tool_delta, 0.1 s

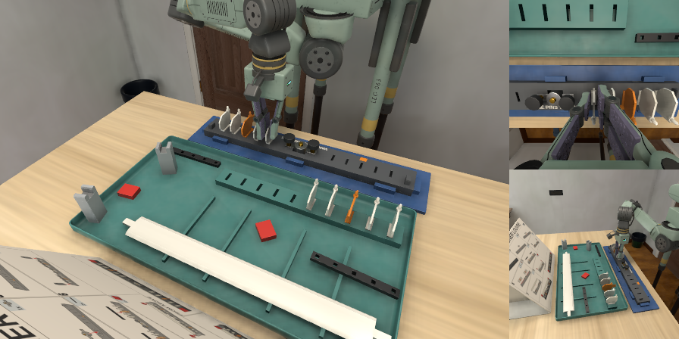R 21 405 581, 0 100 0, -89 0 45, 12. Base. Camera 468, -2 67 74, 100 2 0

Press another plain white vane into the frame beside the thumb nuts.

R505495471500500500500 B500500500
